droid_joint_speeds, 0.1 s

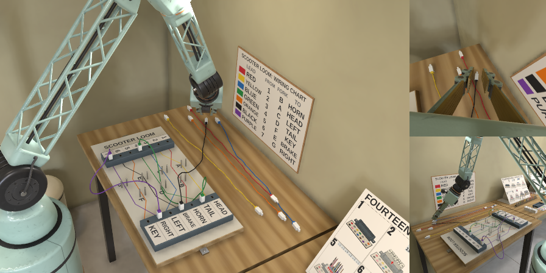R joints 29 37 119 99 30 -141, 816 -244 74, 62 23 -75, 35 -94 0, 27. Torso joints 17. Camera -566 -784 1029, 75 30 -59, 39 -92 4

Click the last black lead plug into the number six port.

[0.07, 0.13, 0.11, 0.51, 0.30, -0.65, 0.85, 0.000]
